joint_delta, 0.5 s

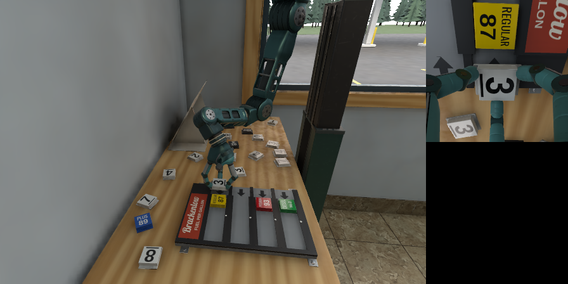R joints -44 13 89 40 -109 82, 298 300 51, 4 3 -100, 88 -47 2, 51, tips 0 -35 152, 31 18 152, -27 16 152. Torso joints 812. Base. Camera 227 975 573, 12 -88 -47, -99 -13 -1

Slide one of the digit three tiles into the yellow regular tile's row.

R496510476501501512485t500513496i485488494m512494496 B500500500
